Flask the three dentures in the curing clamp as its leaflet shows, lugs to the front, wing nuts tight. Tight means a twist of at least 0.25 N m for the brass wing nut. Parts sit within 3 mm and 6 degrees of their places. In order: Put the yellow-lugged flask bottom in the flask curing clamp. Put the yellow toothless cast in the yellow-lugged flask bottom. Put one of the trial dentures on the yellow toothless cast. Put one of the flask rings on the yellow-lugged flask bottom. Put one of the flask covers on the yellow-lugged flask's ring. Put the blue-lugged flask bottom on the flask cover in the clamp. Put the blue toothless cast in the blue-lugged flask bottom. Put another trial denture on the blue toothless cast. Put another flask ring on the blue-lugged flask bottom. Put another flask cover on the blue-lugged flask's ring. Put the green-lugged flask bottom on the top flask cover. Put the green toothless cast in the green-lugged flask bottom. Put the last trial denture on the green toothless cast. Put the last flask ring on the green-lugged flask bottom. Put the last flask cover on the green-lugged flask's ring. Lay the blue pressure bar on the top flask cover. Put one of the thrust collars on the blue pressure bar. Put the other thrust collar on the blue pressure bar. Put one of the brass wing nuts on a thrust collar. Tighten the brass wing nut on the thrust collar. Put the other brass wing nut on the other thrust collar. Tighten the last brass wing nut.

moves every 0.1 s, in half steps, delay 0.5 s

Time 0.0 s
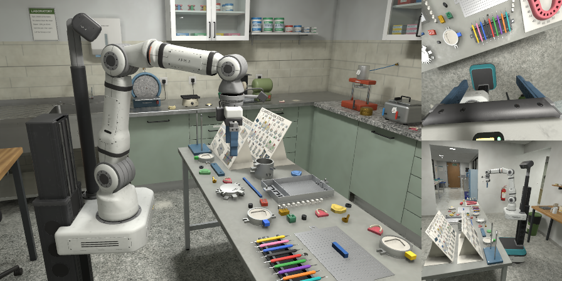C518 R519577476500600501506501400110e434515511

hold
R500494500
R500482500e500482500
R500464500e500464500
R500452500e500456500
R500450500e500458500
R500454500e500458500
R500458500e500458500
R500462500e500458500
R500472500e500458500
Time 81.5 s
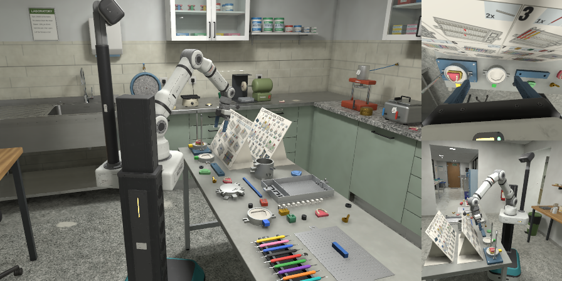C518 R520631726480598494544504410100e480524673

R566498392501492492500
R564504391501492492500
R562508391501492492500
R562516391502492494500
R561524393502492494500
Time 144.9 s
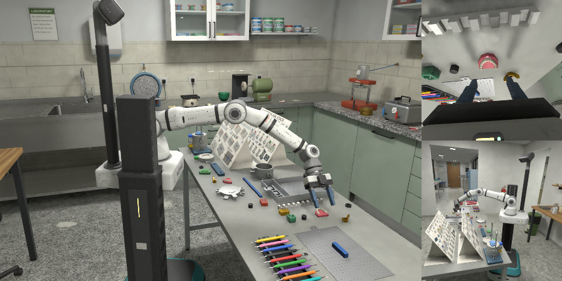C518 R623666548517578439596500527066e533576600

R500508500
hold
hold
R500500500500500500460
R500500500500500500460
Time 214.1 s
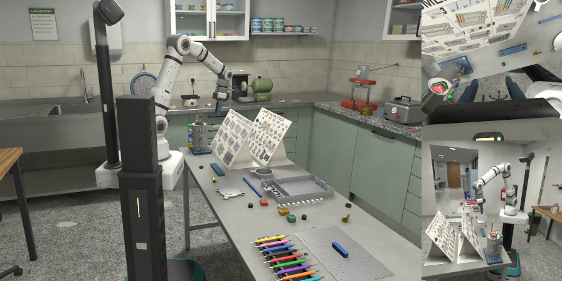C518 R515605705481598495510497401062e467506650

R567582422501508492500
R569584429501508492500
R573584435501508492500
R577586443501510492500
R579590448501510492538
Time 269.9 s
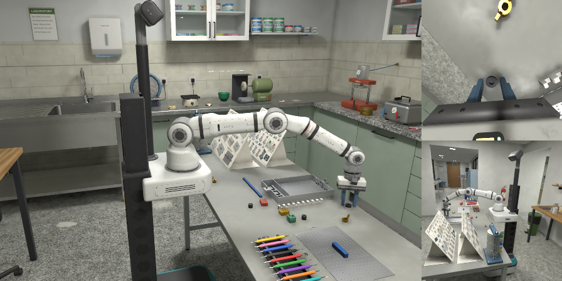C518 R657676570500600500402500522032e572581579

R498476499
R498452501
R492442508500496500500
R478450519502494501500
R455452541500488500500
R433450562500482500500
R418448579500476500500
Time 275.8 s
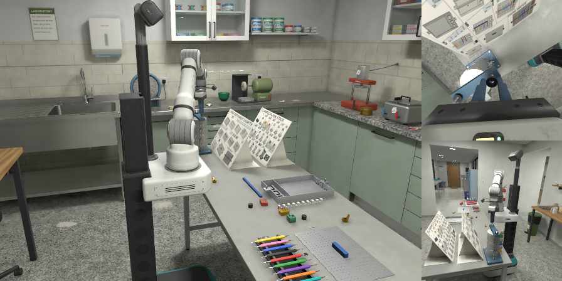C518 R490609745500600500477500403025e480523657

hold
hold
R499514504
R503526505
R503522505
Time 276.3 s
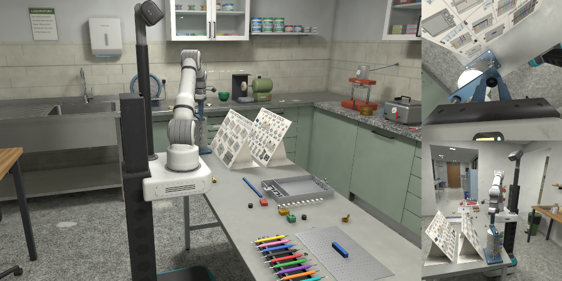C518 R489612745500600500477500403025e480524658

hold
hold
R500502500
R501504498
R501506498
R501504498
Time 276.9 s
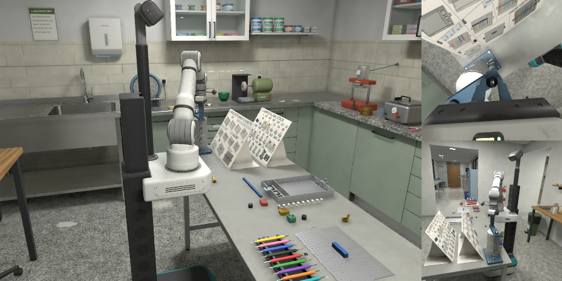C518 R490615746500600499477499403025e480525660

R500502500
hold
hold
R500498500
R498496499
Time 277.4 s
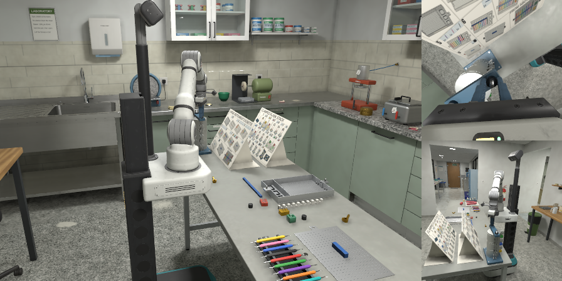C518 R490616745500600500477500403025e480525659

R498498499
R500502500
hold
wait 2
R500500500500500500515
hold
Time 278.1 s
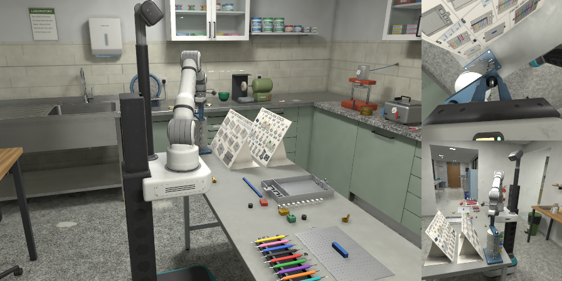C518 R490616745500600500477500403025e480525659

hold
hold
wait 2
R500488500
R500464500
R504456493500500500528
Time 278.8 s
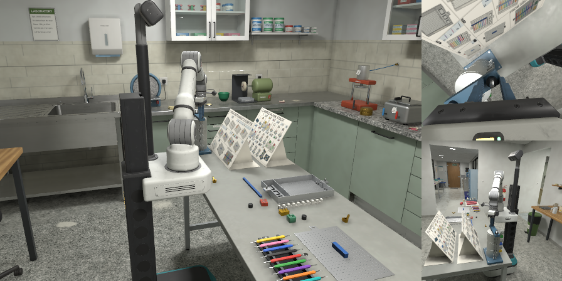C518 R490616745500600500477500403039e480525659

R514466481500502500500
R532486461500504500500
R552498434500506500500
R569508411500508500500
R578512399500510500500
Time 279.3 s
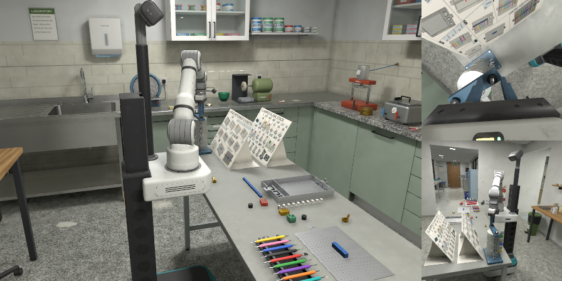C518 R490612745500600500477500403040e480524659

R581516396500510500500
R582516394500510500500
R580518394498510499500
R580520394498510499500
R580522394498510499500
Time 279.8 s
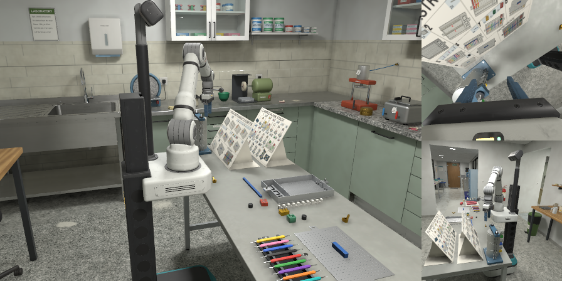C518 R502610730500600500472500404068e484516648

R582520394498510499500
R580520394498510499500
R580522394499510498500
R577524395501510498500
R574524400500510500500
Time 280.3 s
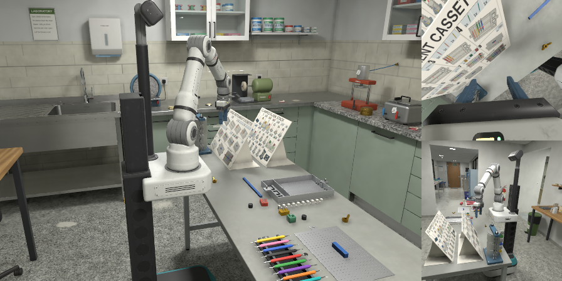C518 R524615701500600500463500407068e491507632

R573524402498510499500
R576524399498510499500
R579524396498510499500
R580526394498510499500
R580528394498510499500
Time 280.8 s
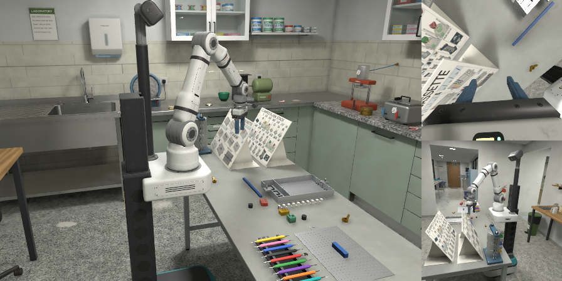C518 R546621673500600501455501411068e498504620

R580530394499510498500
R578530393499510498500
R578530393498510499500
R578530393498510499500
R578532391498510499500
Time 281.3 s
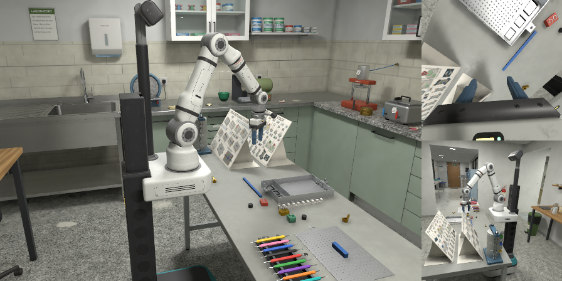C518 R566628646499600501447500416068e508505612

R578532391499510498500
R578534393499510498500
R578534393498510499500
R578534393498510499500
R576536393500510500500
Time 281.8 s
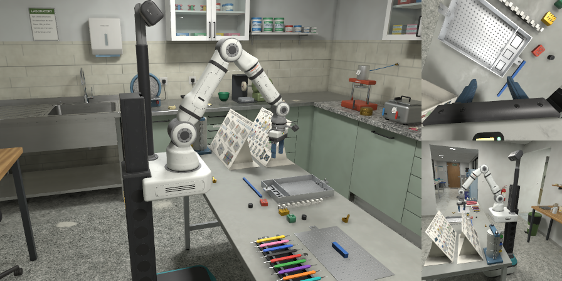C518 R587636618500600501439500421068e523510603

R574538392500510500500
R574538392499510498500
R574540392499510498500
R574540392498512499500
R574542392498512499500
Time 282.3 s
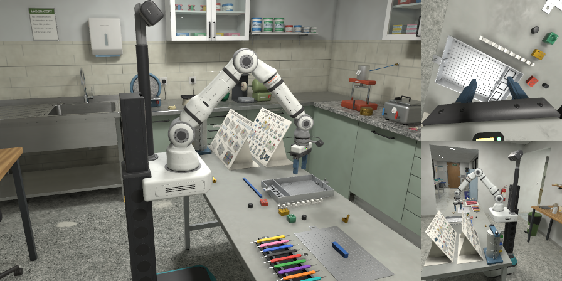C518 R607645589500600500432500427068e539521590

R569542397498510499500
R563542403499508498500
R551536421499506498500
R534526445500506500500
R518516472
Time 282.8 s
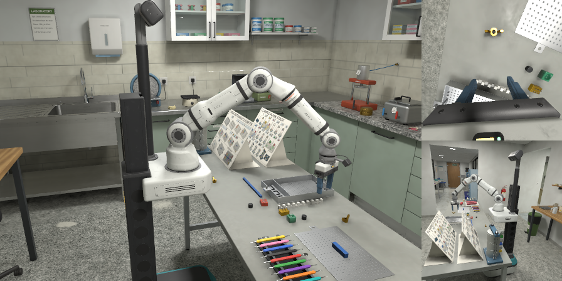C518 R627656560500600500425500434068e554538575

R509506490
R502502499499500498500
hold
hold
hold
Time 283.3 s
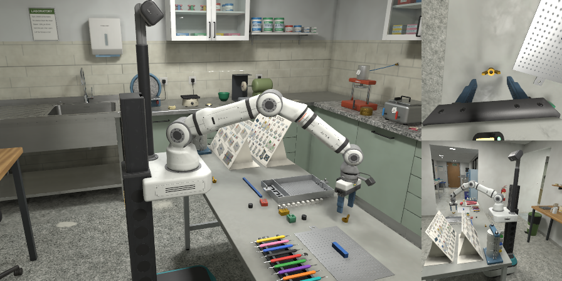C518 R640665540499600501421500439068e563559563

R502516501500500500496
R502530499
R502536499
R500532500
R500524500
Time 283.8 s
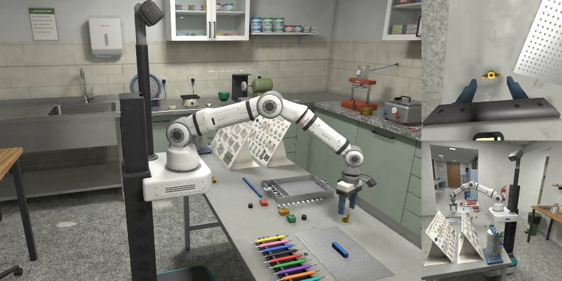C518 R641665539500600500420500439068e563561562

R500516500
hold
hold
R500500500500500500460
R500500500500500500460
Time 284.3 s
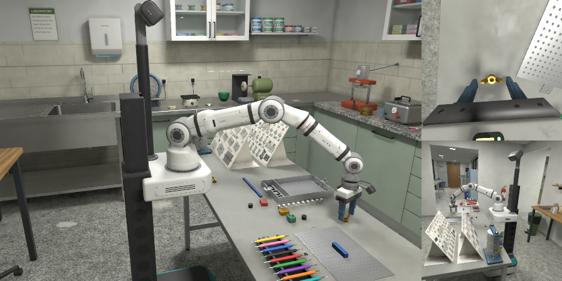C518 R641673539500600500420500439064e565566562

R500500500500500500460
R500498500500500500460
R500498500500500500460
R500500500500500500490
R498500499500500500490
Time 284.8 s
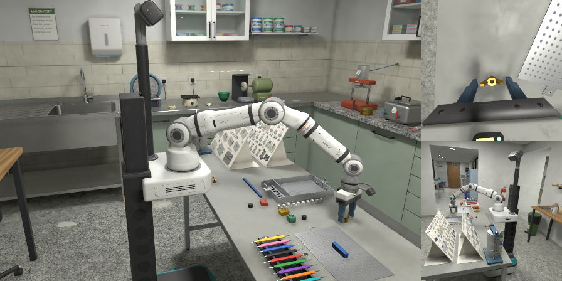C518 R641674539500600500420500439064e565567562

R498500499500500500490
hold
hold
hold
hold
R500474500
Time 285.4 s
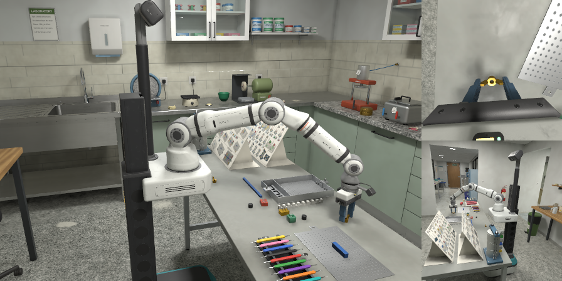C518 R641674539500600500420500439049e565567562

R499452502
R493444510500494500500
R481452522500482500500
R464454548500462500500
R444454572499446502500
R429452590499434502500
R425452597499430502500
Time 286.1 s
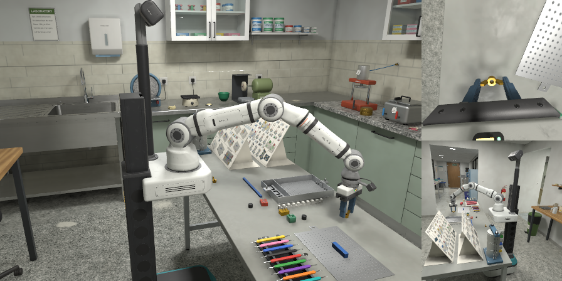C518 R641668539500600500421500439049e564564562

R422454601499428502500
R422456601501426502500
R422458601501426502500
R423460603502426501500
R421460604500426500500
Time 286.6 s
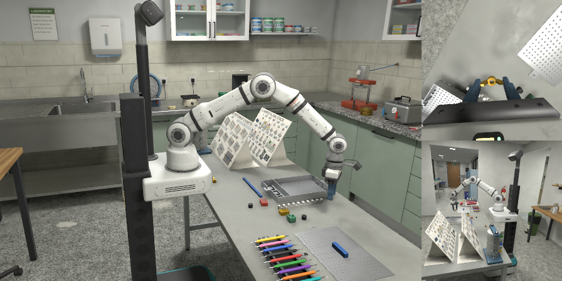C518 R628656556501600500455500411049e557543570

R421460604499428502500
R423462603499428502500
R423464603501426502500
R423464605501426502500
R423464605499426502500
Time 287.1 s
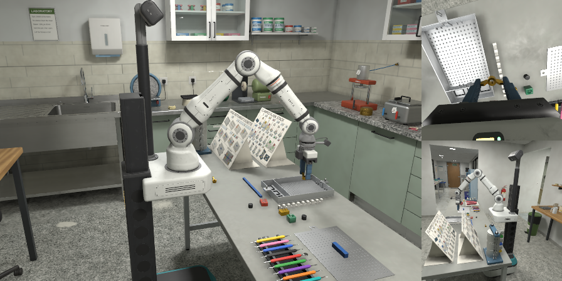C518 R606645583501600500521500402049e542523585

R423466605500426500500
R422466607502428501500
R422466607501428502500
R422468607499426502500
R422470607499426502500
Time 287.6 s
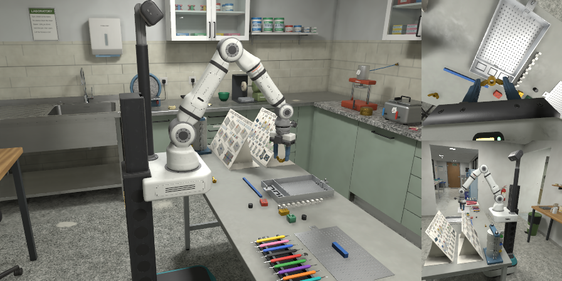C518 R585635611500600500578500437049e524510597

R422470607502426501500
R422470607502428501500
R428472600499432502500
R454482566499456502500
hold
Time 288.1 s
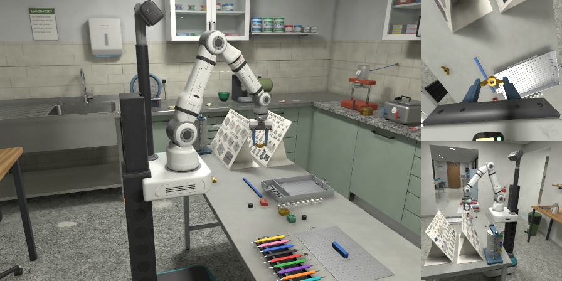C518 R564626638501600499600499501049e507503606

hold
hold
hold
hold
R469488545500470500500
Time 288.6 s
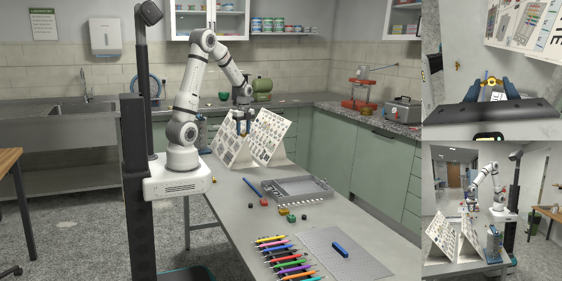C518 R547620660501600499586500551049e496501611

R435476590500440500500
R419472610500428500500
R420474608502426501500
R422474607501426502500
R420476608499426502500
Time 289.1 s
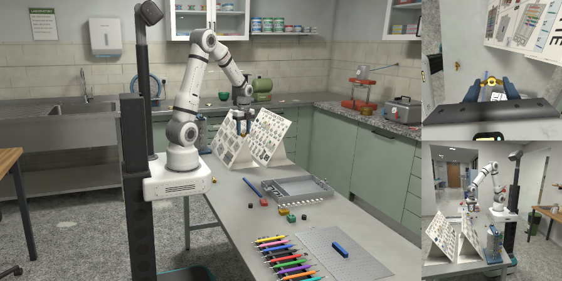C518 R547620661500600500585500553049e497501612

R419478610500426500500
R422478609502426501500
R422478609502426501500
R422480609500426500500
R421482611500428500500
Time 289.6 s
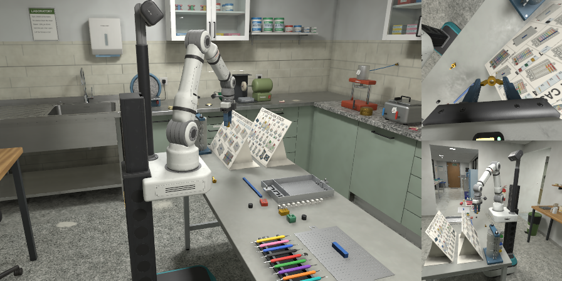C518 R526613689500600500533500594049e490502620

R422482609499428502500
R428484600499432502500
R438488588502440501500
R455494562502458501500
R473498536502476501500
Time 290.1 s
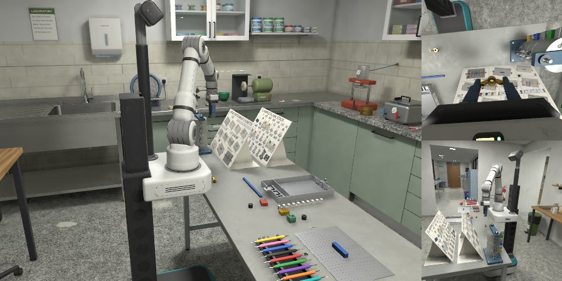C518 R504607718501600499466501594049e485508635

R489498518502488501500
R493498509500494500500
R496498505
hold
hold
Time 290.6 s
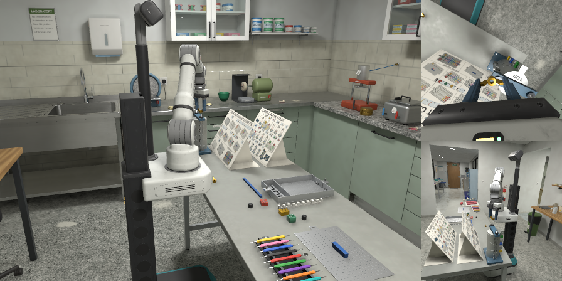C518 R488604739500600500424501565049e479517651

hold
hold
hold
hold
R509506511
R516512523
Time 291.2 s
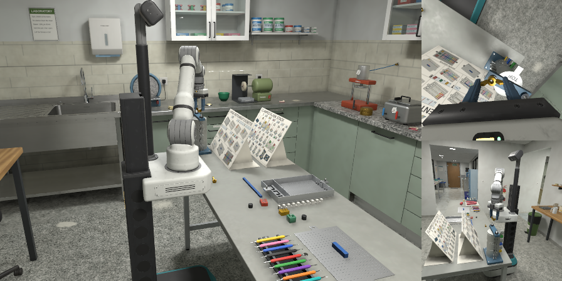C518 R487604741500600500421500562049e478519653

R515518521
R506518510
R500514500502500501500
R500512500
R500508500
R500504500
hold
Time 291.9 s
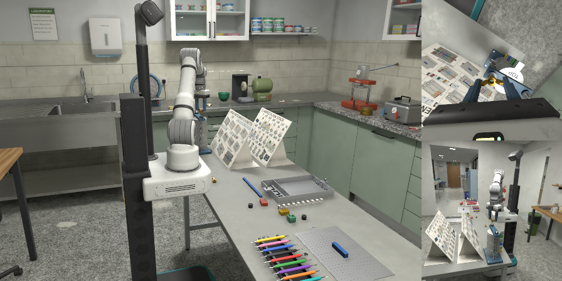C518 R489606745500600500422500562049e480522656

hold
R500506500
R500512500
hold
R498504499500508500500
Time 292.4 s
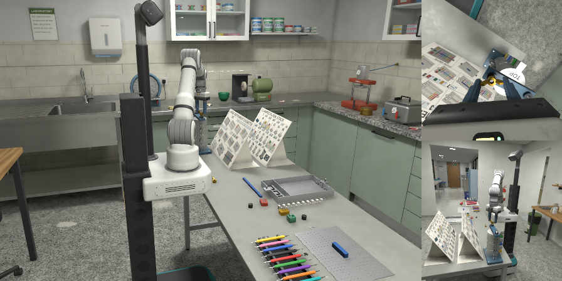C518 R489609745500600500422500562049e480523657

R498504499500548500500
R498504499500592500500
R498504499502614501500
R498504499502618501500
R498504499501618502500
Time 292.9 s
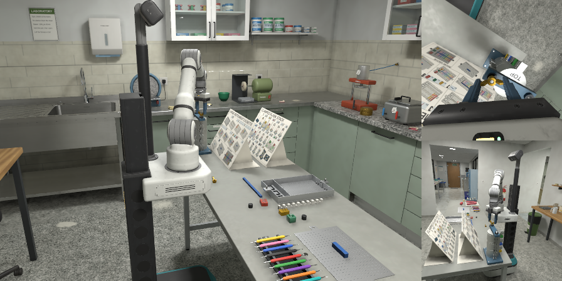C518 R490611745500600500422500563049e480523657

R498504499501618502500
R499504498502620501500
R499504498500620500500
R499504498500618500500
R499504498502618501500
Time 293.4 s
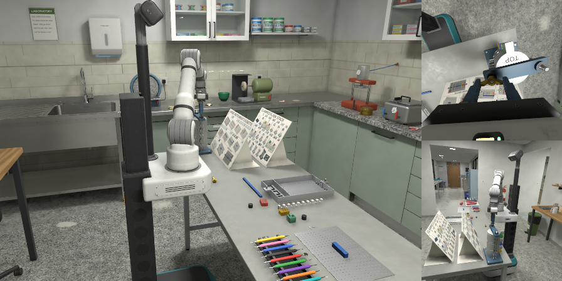C518 R489611745501600500498500600049e480523657

R497504497501620502500
R497504497499612502511
R497504497499570502500
R497504497500526500500
hold
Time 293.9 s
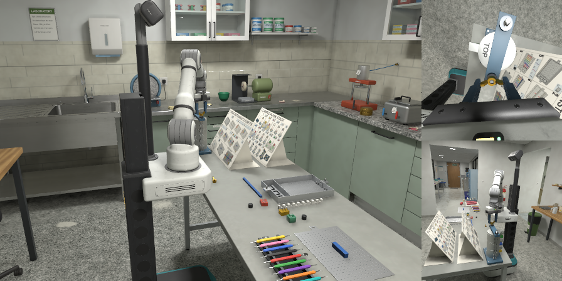C518 R490611746501600500588499548049e480523658

R499498498
R497496487499500502500
R495494474
R487496471
R473498478
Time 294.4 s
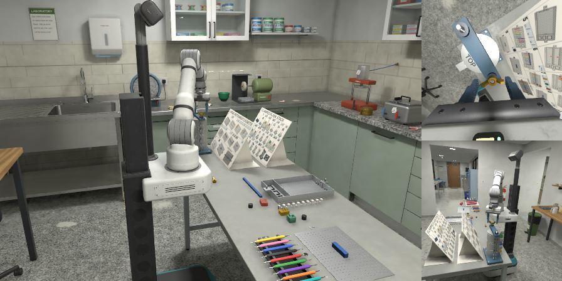C518 R489611745501600500599499486060e480523658

R458500492
R453500503
R469500506
R489500503
hold
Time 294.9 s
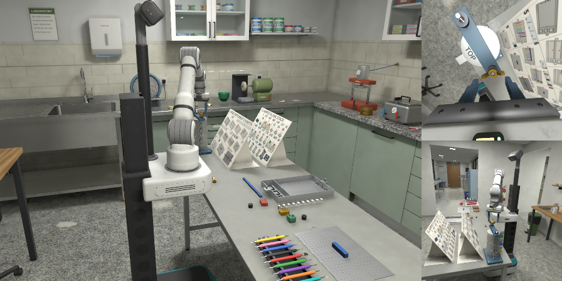C518 R487611740500600500599500486060e479520654

hold
R479500507500492500500
R463500514500484500500
R469500535500480500500
R494500552500480500500
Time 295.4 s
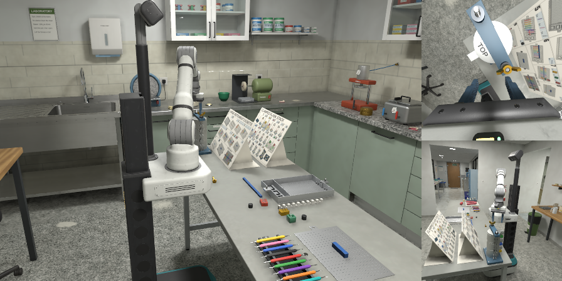C518 R480611741500600500599500486060e475520654

R521502552500478500500
R537502537500478500500
R550500506500480500500
R553500480502480501500
R542500454502480501500
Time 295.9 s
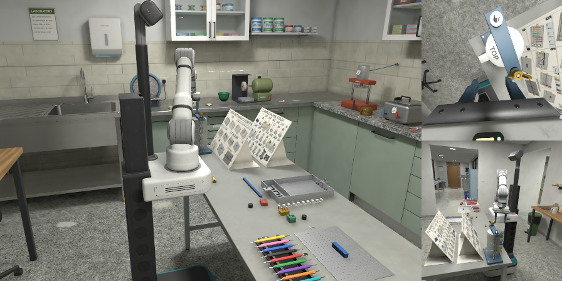C518 R474611745500600500600500497060e473522657

R527498435500480500500
R501498430498480499500
R478498438498480499500
R456500465501480498500
R448500492500480500500
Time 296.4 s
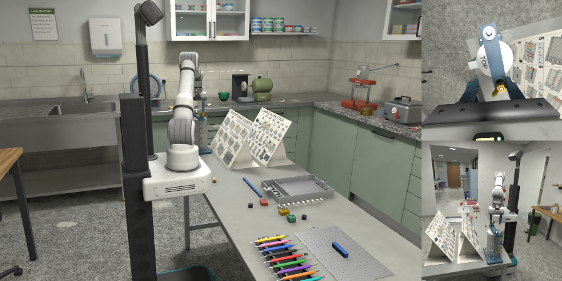C518 R485611749500600500599500517059e478527661

R450500521498480499500
R463500544498480499500
R484502556500480500500
R510502553500480500500
R538500536500480500500
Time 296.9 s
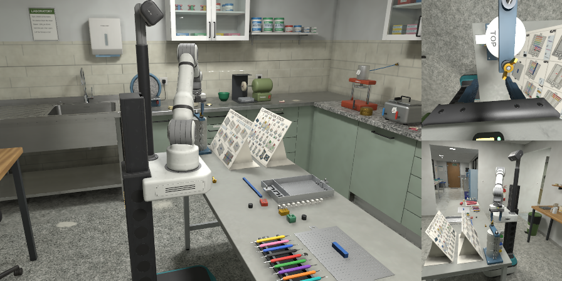C518 R481611735500600501594500535061e477516650

R554500513500480500500
R559500483502480501500
R555500459502480501500
R537498442500480500500
R516498436498480499500
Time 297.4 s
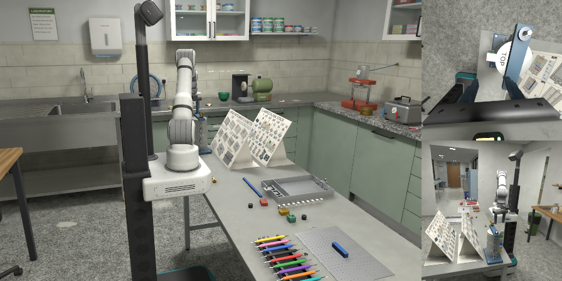C518 R477611746500600500586500552060e474523658

R484498446500480500500
R463500462500480500500
R447500489498480499500
R444500515498480499500
R458500540500480500500
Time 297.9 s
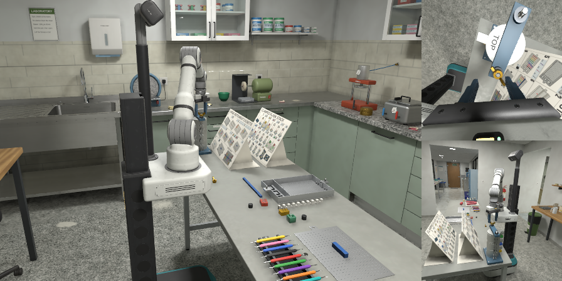C518 R490611738500600500574500567060e480520654

R478502550500478500500
R507502550500478500500
R534502541500480500500
R557500520500480500500
R568500496500480500500
